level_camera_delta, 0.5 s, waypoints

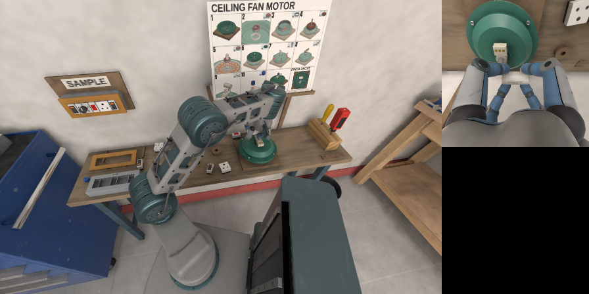R 151 538 591, -4 94 34, -82 -23 53, 36, tips 0 -28 156, 28 0 156, 0 28 156, -28 0 156. Base. Head -78 48. Camera 702, 0 74 67, 100 0 0

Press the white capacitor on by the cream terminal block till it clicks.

R529523527487500500485t500518491i473498486m500473486r528498485 E501500
